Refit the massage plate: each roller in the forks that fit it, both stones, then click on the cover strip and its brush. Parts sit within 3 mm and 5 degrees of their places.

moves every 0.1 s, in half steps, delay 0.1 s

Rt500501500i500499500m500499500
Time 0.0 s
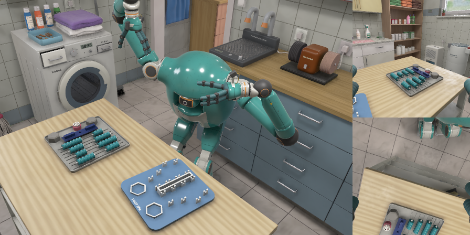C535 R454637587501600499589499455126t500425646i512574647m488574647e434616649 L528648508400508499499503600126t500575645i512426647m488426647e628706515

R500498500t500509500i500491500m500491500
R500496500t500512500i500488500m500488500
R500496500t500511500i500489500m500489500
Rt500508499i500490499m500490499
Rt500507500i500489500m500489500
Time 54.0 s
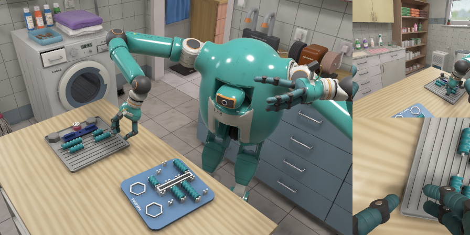C535 R447692498464593497420470552029t500476645i512523647m488522647e440619567 L561603431400508503504503600126t500575645i512426647m488426647e665656444

R438504544499538497500
R448518538502530496500
R448536538501516498500
R456548535500506500500
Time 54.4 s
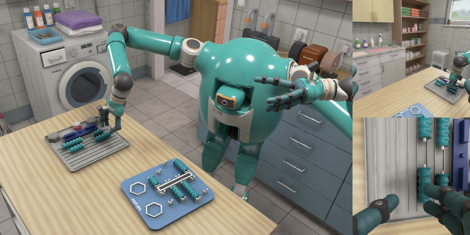C535 R432694509466594506436472571029t500476645i512523647m488522647e441617576 L561603431400508503504503600126t500575645i512426647m488426647e665656444

R474546523
R489532510
hold
R501502498
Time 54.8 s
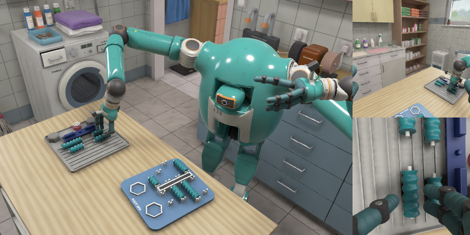C535 R426703515467594507438472573029t500476645i512523647m488522647e441619579 L561603431400508503504503600126t500575645i512426647m488426647e665656444

hold
hold
R499508502
R497518503
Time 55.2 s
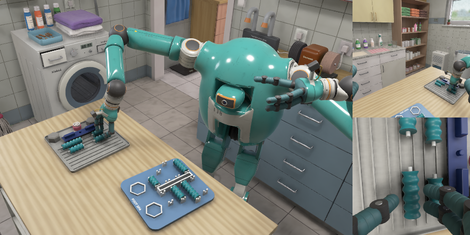C535 R426703515466594507437472573029t500476645i512523647m488522647e441619579 L561603431400508503504503600126t500575645i512426647m488426647e665656444

R496520505
R496520505
R497518503
R497518503
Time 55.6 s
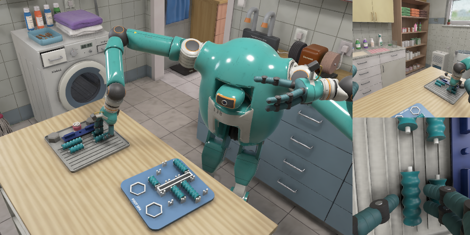C535 R425708516466594507437472573029t500476645i512523647m488522647e441620579 L561603431400508503504503600126t500575645i512426647m488426647e665656444

hold
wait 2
R500500500
Rt500504500i500496500m500495500
Rt500505500i500495500m500494500
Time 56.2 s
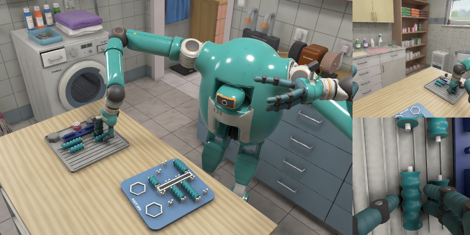C535 R424709516466594507437472573029t500476645i512523647m488522647e440621579 L561603431400508503504503600126t500575645i512426647m488426647e665656444

Ri500495500m500494500
Ri500495500m500499499
Rt500499500i500495500m500499499
Rt500503499i500498499m500495498
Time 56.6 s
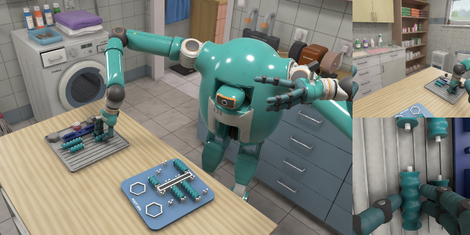C535 R424709516466594507437472573022t500480646i512518647m488519647e440621579 L561603431400508503504503600126t500575645i512426647m488426647e665656444

Rt500510496i500494497m500490497
Rt500517494i500490496m500486496
R500498500t500518493i500489495m500486495
R500482500t500516494i500489496
